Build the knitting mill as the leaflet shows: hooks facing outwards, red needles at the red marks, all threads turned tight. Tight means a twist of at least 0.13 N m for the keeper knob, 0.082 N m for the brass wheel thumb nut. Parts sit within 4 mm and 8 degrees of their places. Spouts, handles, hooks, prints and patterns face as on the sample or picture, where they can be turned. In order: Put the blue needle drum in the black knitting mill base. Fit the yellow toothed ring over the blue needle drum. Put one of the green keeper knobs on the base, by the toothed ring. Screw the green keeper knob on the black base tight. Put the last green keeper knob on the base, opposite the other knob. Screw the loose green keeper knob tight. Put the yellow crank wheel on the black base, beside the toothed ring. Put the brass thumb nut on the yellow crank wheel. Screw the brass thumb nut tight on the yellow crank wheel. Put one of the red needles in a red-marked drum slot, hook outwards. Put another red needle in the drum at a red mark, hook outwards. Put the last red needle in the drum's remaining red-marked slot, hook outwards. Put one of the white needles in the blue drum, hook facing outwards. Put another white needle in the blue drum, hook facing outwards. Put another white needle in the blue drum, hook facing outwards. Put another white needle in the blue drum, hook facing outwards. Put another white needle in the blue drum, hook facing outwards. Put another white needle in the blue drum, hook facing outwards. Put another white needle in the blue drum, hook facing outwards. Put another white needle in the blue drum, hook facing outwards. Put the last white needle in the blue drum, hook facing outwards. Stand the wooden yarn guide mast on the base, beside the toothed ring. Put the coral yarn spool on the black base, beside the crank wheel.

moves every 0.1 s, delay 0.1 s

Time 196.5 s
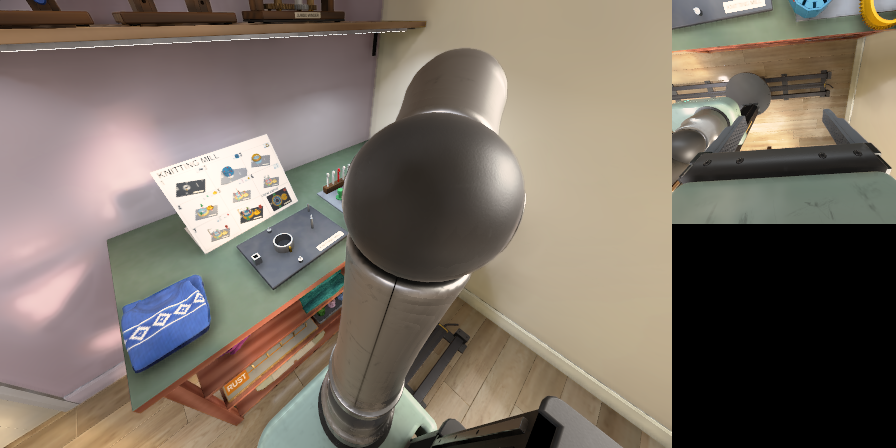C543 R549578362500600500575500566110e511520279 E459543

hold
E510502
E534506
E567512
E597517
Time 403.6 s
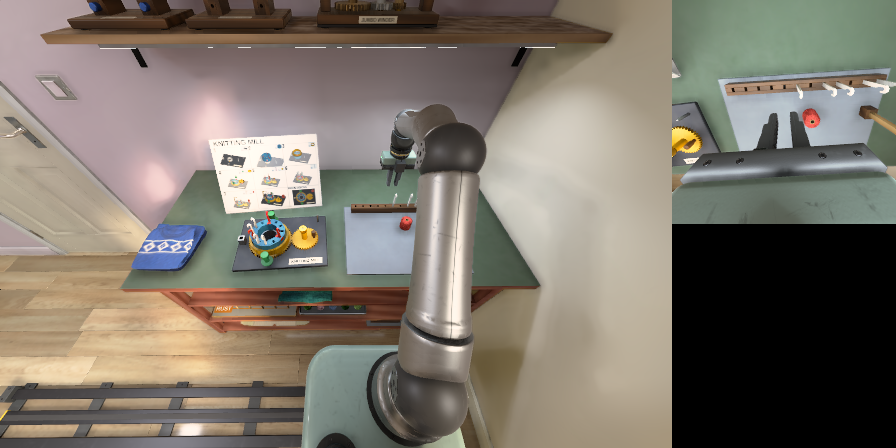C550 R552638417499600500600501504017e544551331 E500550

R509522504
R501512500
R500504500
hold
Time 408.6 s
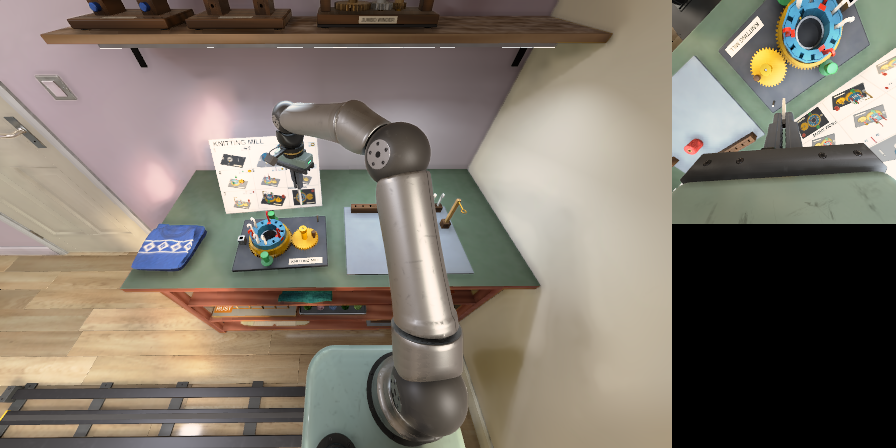C550 R464624397500600500409500542004e522549328 E500550

R463497491500470501500
R462496491500470501500
R463497491500470500500
R462498491500469500500
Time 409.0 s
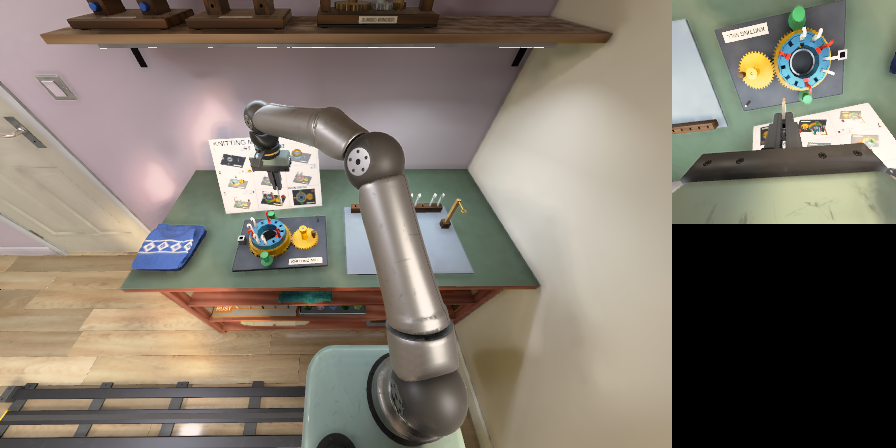C550 R447622393500600500400500496004e514554331 E500550

R462505491500469500500
R464514492500471500500
R472525493500477500500
R481533496500485500500
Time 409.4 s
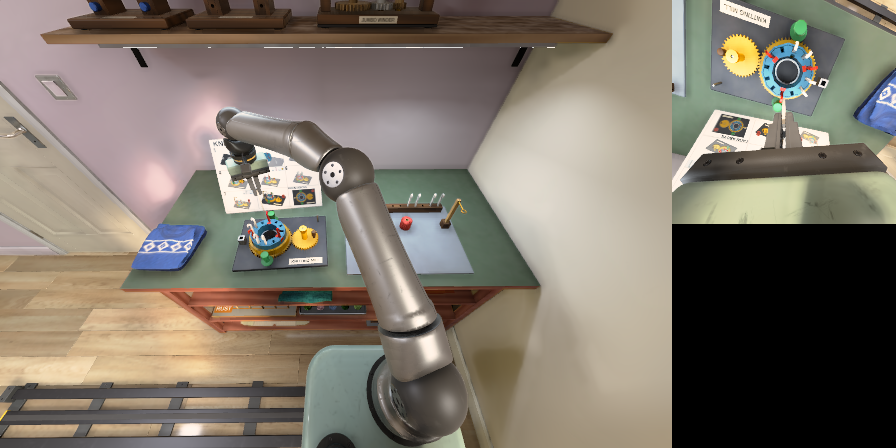C550 R431626389500600499412500453004e503562333 E500550

R490532498500492501500
R497525499
R501513500
R500504500500500500500
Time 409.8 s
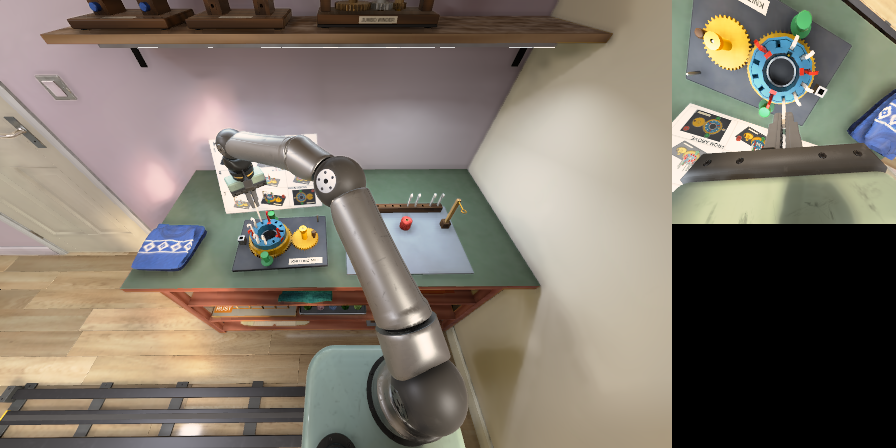C550 R427638388500600499417499444004e499568335 E500550

R500500500
hold
hold
R500503501
R500507501
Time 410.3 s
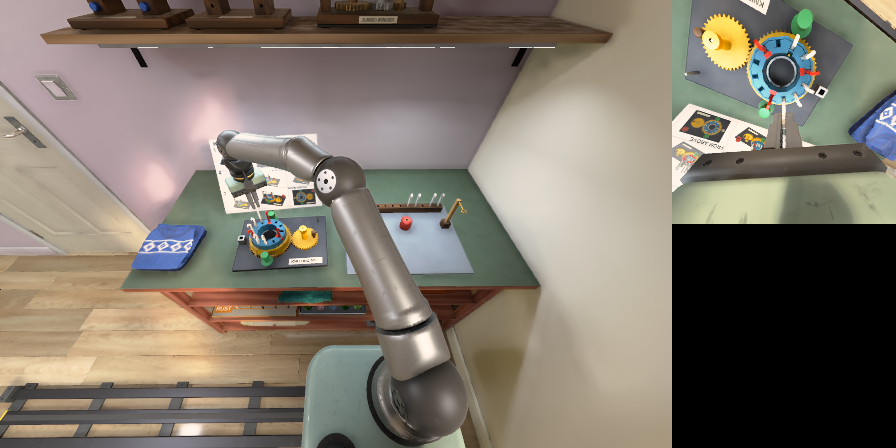C550 R427639388500600499417499444004e499568335 E500550

R500512501
R500515500
R500520500
R500523500e502510506
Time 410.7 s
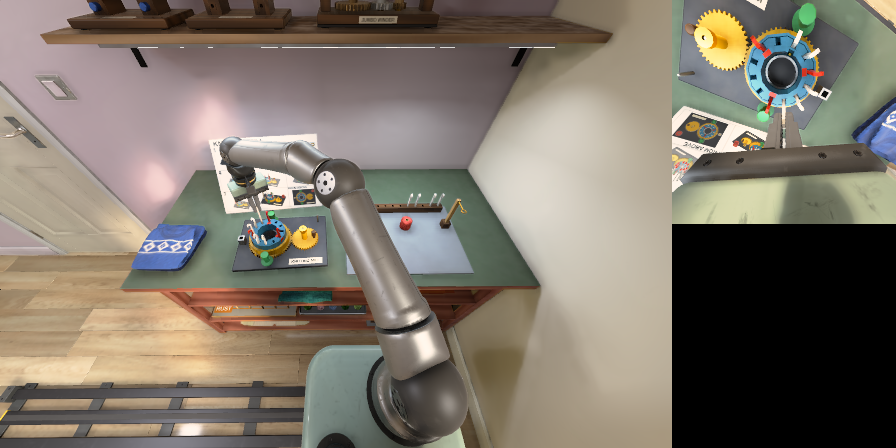C550 R427645388500600499417499444004e499570336 E500550

R500521500
R500517500
R500509500
hold
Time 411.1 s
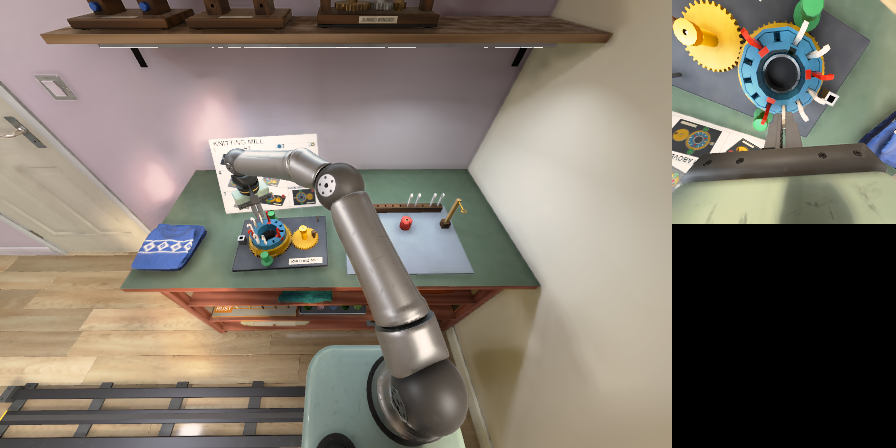C550 R427653388500600499417499444004e500574338 E500550

hold
R500501500501500500510
R500501500501500500508
hold
hold
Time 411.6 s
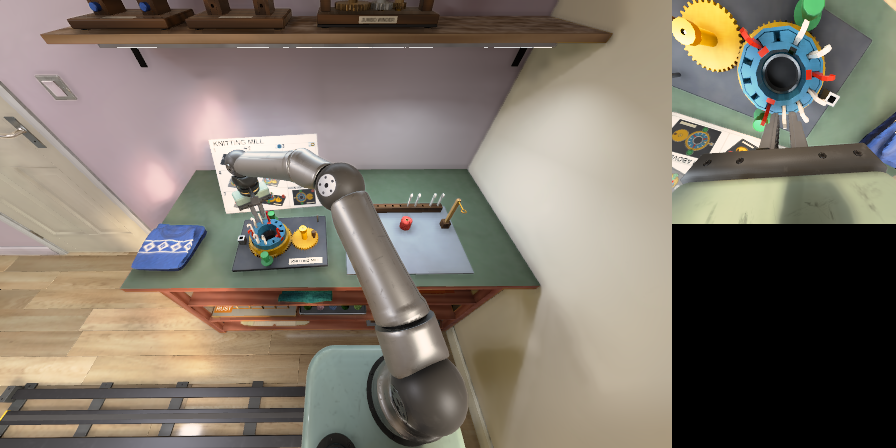C550 R427653388500600500417500444012e500574338 E500550

R500494500
R500483500
R506470501500501500500
R517460504500502500500
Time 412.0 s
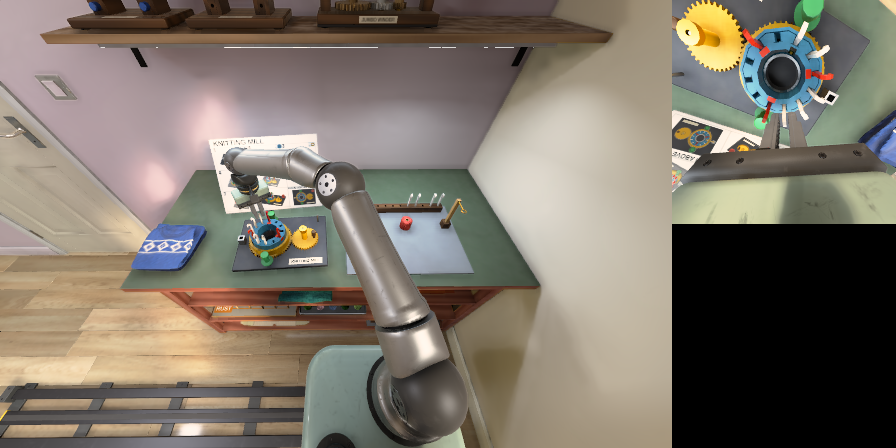C550 R427650388500600500417500444012e500572337 E500550

R533465507500503500500
R548481510500505500500
R557494512499506500500
R559499513499507499500
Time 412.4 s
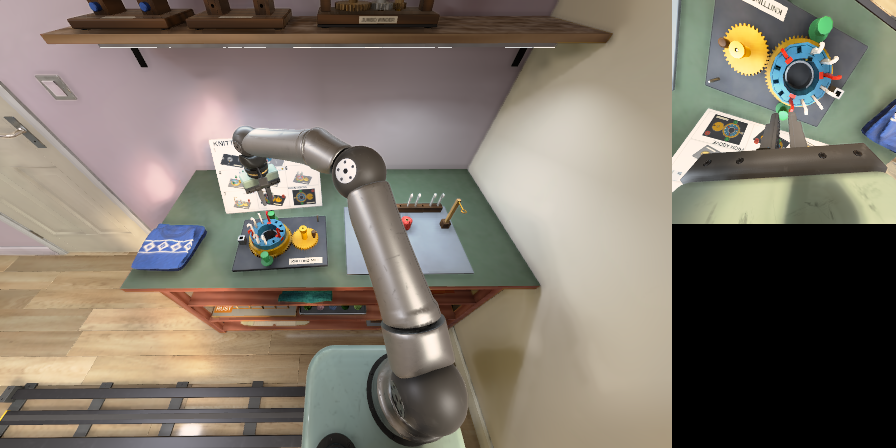C550 R441637391500600501414500448012e511562336 E500550

R559499512500507499500
R559499512500507500500
R560500513500506500500
R559501513500506500500
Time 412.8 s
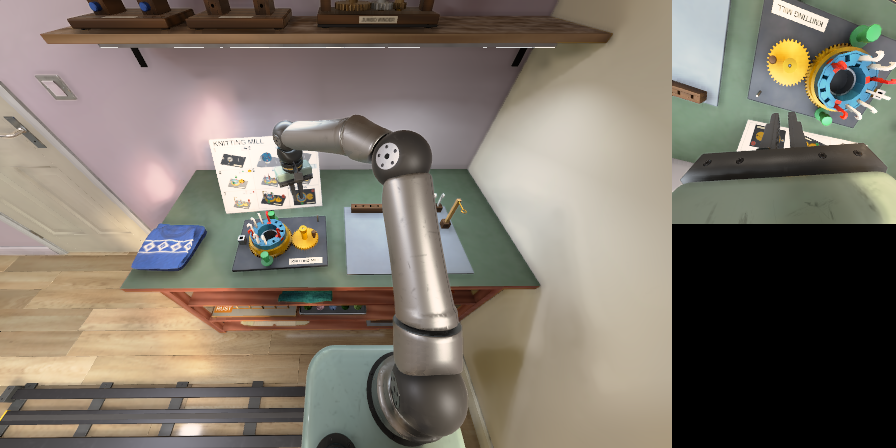C550 R467636397500600500409500458012e528555334 E500550

R559500512500507500500
R560499512500507500500
R560500513500506499505
R560501512500506499500
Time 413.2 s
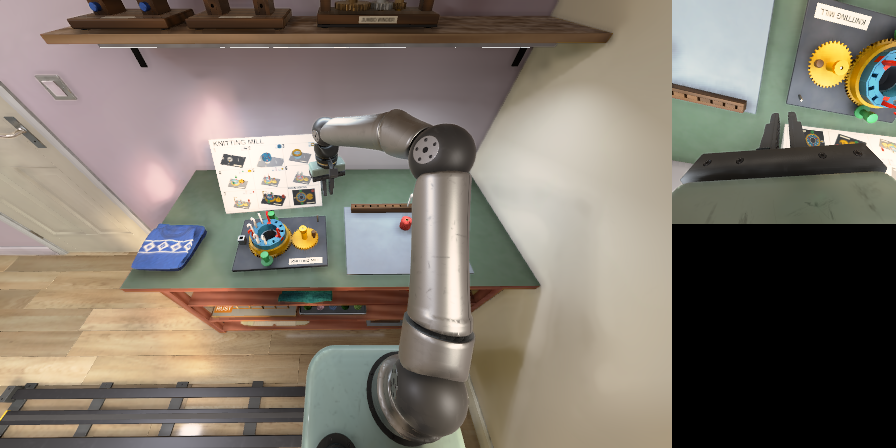C550 R493636403500600500406500467012e542551331 E500550

R559500512500507500500
R559499513500507500500
R559500513500507500500e527506498
R559500512500507500500
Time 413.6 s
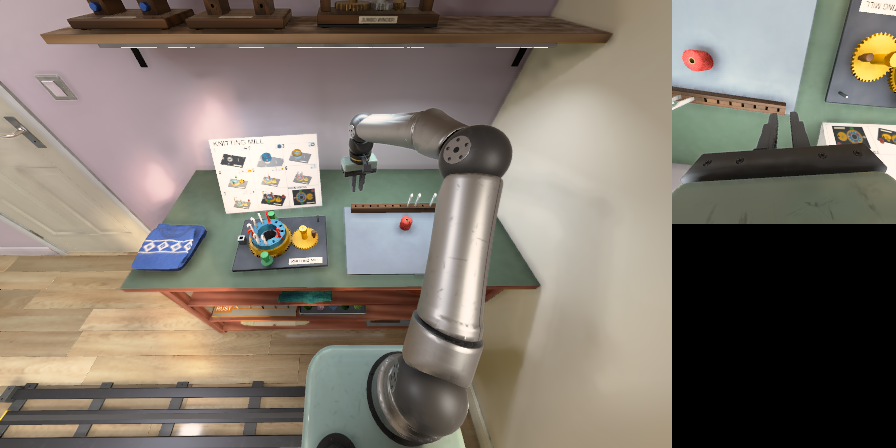C550 R520636408500600500403500476017e554551329 E500550

R560500512500506500500
R559500513500506499500
R559500513500507499500e527517502
R559500512500507500500e534524503
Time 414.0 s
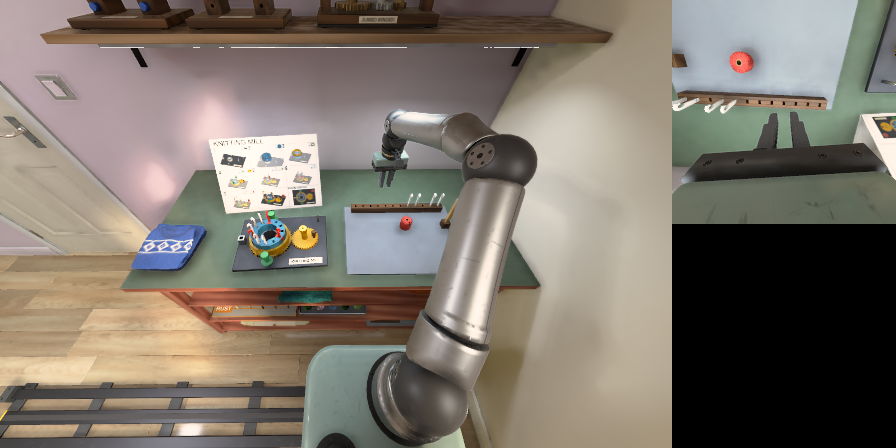C550 R546636414500600500401500486017e565554328 E500550

R556505511500506500500e534529504
R549514510500505500500e529531505
R534521508500504500500e521527505
R517524504e512518504
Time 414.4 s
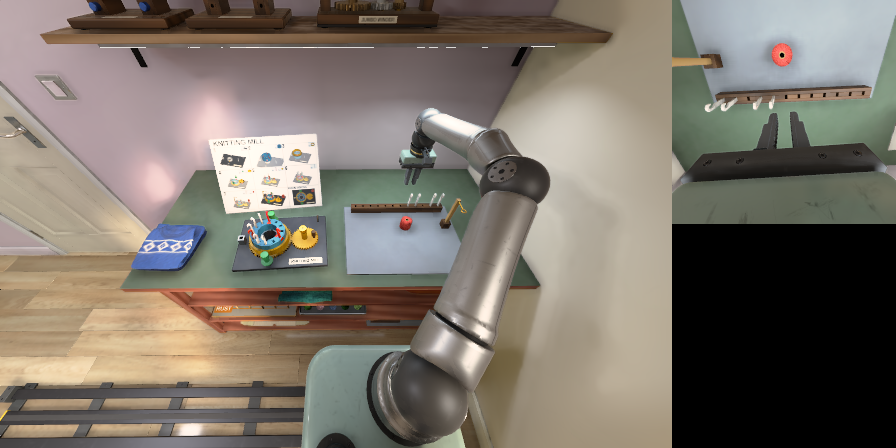C550 R570639419500600500400500496017e579566330 E500550

R504518501
R500509500
R500501500
hold
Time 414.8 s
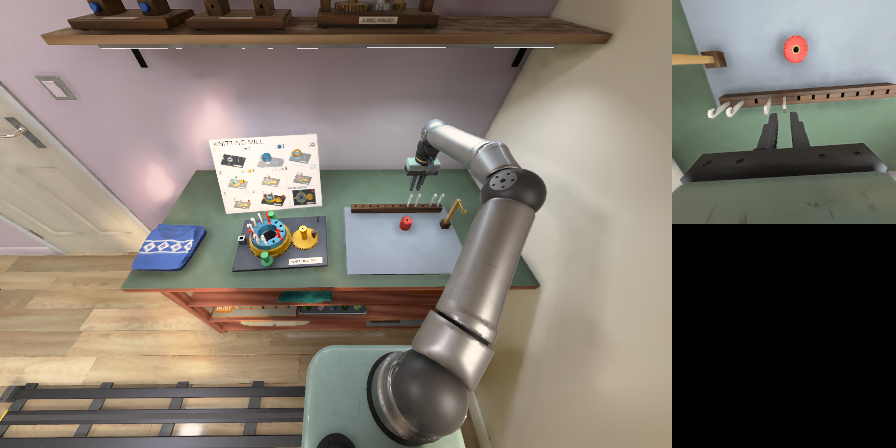C550 R575646420500600500400500497017e582572331 E500550

hold
hold
R499506501
R499513501500499500500
R499519500
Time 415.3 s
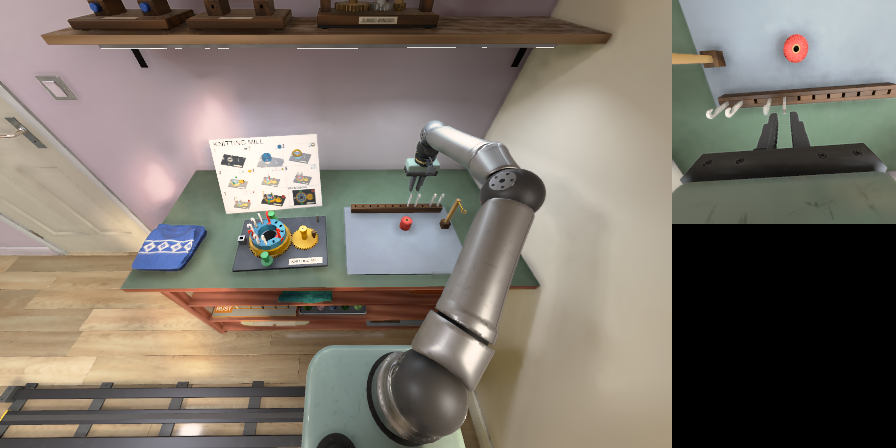C550 R574648420500600500400500497017e582572331 E500550

R499520500500499500500
R500518500
R500514500
R500508500
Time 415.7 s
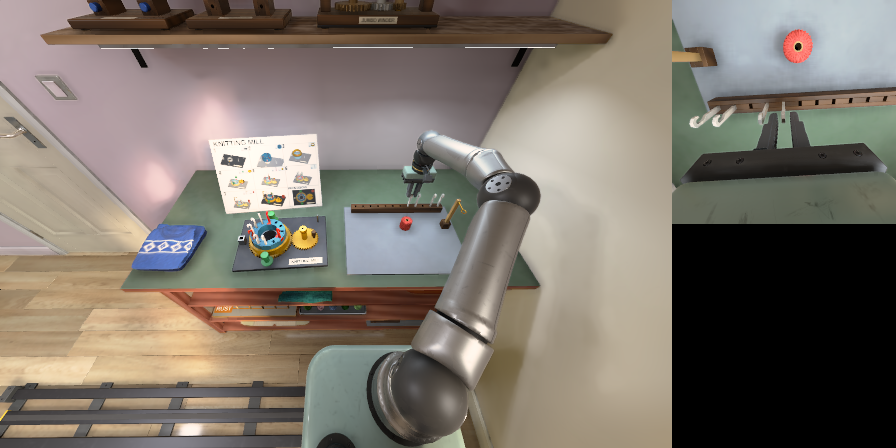C550 R574656420500600500400500496017e583575333 E500550

R500503500
hold
R501499500500500500483
R500499500
